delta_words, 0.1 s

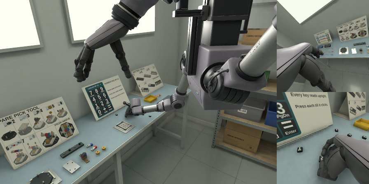R -134 758 1268, -49 87 -1, 12 8 99, 8, tips 16 30 108, 22 62 109, 5 44 74, -11 40 66, -27 38 59. L -90 128 429, 0 100 0, 100 0 -4, 96, tips 15 12 123, 26 -105 124, 5 -106 125, -16 -106 122, -40 -102 103. Base. Camera 759, -1 39 92, 100 3 0

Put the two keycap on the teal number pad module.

R close 6t500505501i499496500m500500500r500500500l500500500 L right 0
